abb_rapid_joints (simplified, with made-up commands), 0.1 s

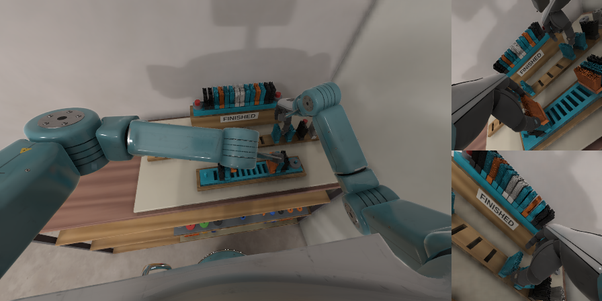R joints 29 23 -10 102 19 -83 14, 547 -279 895, 0 0 -100, 100 0 0, 40, tips 15 9 124, 16 84 125, 6 43 74. L joints 80 0 -97 103 37 -96 103, 413 -78 920, 0 0 -100, -100 1 0, 29, tips 14 -17 125, 15 -76 125, 6 -45 63. Torso joints 325. Base. Camera 133 -11 1370, 56 -9 -82, -15 -99 0
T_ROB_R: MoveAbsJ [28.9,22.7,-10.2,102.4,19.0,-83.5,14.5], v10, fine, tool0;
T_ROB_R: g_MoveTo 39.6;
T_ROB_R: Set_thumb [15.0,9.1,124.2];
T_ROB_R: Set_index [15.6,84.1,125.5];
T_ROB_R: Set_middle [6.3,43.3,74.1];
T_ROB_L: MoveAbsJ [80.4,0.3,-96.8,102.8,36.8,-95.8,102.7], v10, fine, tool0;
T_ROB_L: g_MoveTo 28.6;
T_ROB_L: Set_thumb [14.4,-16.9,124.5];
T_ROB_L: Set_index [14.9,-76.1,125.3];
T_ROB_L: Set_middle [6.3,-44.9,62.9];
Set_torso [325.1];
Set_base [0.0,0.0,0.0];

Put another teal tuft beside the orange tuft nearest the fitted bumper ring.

T_ROB_R: MoveAbsJ [29.0,22.7,-10.3,102.1,19.0,-83.3,14.4], v20, fine, tool0;
T_ROB_R: g_MoveTo 39.2;
T_ROB_R: Set_thumb [15.0,9.7,123.9];
T_ROB_R: Set_index [15.6,84.3,125.5];
T_ROB_R: Set_middle [6.3,43.4,74.2];
T_ROB_L: MoveAbsJ [77.6,0.3,-99.2,100.8,33.5,-93.3,103.2], v200, fine, tool0;
T_ROB_L: g_MoveTo 13.7;
T_ROB_L: Set_thumb [15.2,-33.0,122.1];
T_ROB_L: Set_index [16.9,-60.4,122.4];
T_ROB_L: Set_middle [6.3,-44.9,62.8];
